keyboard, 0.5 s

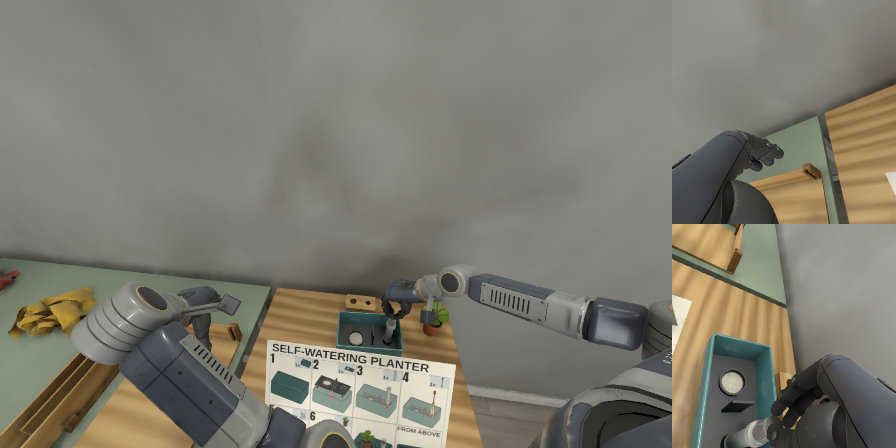R 167 624 406, 0 100 0, -83 0 56, 5, tips 16 38 124, 21 60 126, 4 57 126, -10 40 66, -21 39 59. L -254 466 273, 0 100 0, 21 0 -98, 96, tips 15 12 123, 21 -106 124, 4 -106 125, -13 -107 122, -28 -104 102. Base. Camera 816, 0 60 80, 100 0 0

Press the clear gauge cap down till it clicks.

R> x5 index -1 -5 -1
